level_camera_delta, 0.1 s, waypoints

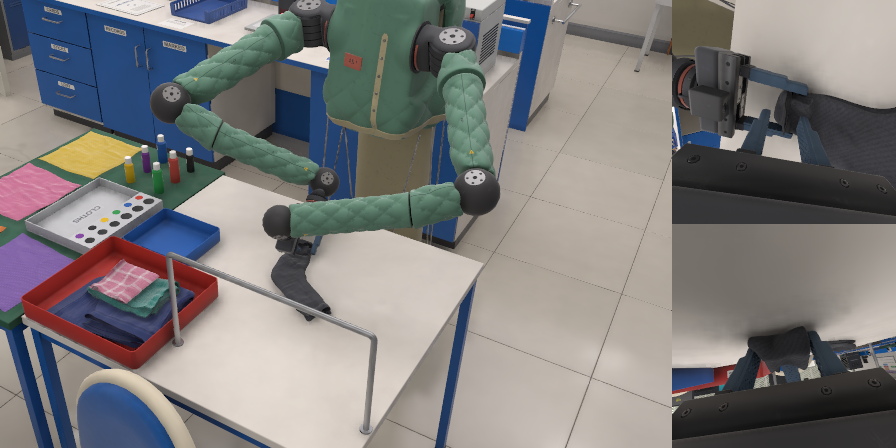R -49 1224 1697, -28 63 -73, 93 0 -36, 61. L -57 1192 1682, 22 73 65, -25 68 -69, 36. Base. Camera 1242, 2 56 83, 100 -4 0

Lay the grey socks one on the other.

R500500500501501499497 L501473476491498507513 B499500500
